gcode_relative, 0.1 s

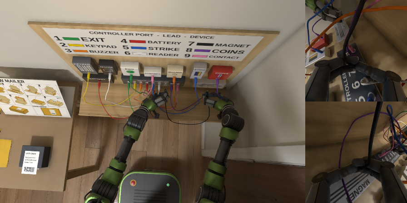R 703 -279 113, 57 64 -51, -49 77 41, 0, tips 0 -5 126, 12 0 127, -12 13 133. L 702 -72 124, 66 -75 -3, 40 39 -83, 0, tips 0 7 127, 12 -5 128, -12 -12 132. Base. Camera 394 -37 1268, 22 3 -98, 5 -100 -2

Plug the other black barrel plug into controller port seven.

T1 G91 G1 X3.9 Y0.0 Z0.0 A0.5 B-1.0 C0.7 S0.0
T2 G91 G1 X3.7 Y-0.2 Z-0.3 A-0.1 B0.0 C0.2 S0.0
